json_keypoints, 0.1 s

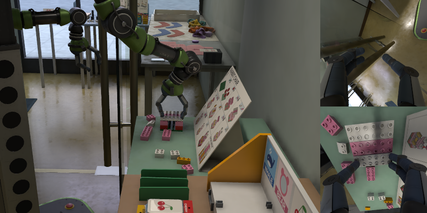R 486 -257 833, 2 0 -100, 77 -63 2, 67, tips 0 -41 145, 12 42 147, -12 43 147. L 336 167 966, 52 -11 -85, -83 17 -53, 41, tips 0 29 145, 12 -28 147, -12 -28 147. Base. Camera -383 -1380 1436, 54 75 -37, 82 -58 2
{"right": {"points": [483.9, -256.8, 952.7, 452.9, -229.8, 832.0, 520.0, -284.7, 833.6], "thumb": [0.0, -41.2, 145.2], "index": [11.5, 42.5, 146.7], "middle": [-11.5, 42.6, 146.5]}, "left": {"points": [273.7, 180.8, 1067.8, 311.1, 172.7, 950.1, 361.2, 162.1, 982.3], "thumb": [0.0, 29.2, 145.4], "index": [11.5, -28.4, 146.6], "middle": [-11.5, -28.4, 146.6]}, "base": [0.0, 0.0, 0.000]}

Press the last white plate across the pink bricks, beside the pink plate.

{"right": {"points": [481.4, -256.4, 940.2, 456.2, -234.2, 819.5, 511.7, -279.8, 821.0], "thumb": [0.0, -20.1, 141.4], "index": [11.5, 26.3, 145.1], "middle": [-11.5, 26.2, 145.3]}, "left": {"points": [273.7, 180.6, 1067.7, 311.1, 172.6, 950.0, 361.4, 162.0, 982.4], "thumb": [0.0, 29.5, 145.6], "index": [11.5, -28.9, 146.2], "middle": [-11.5, -28.9, 146.2]}, "base": [0.1, 0.0, 0.000]}
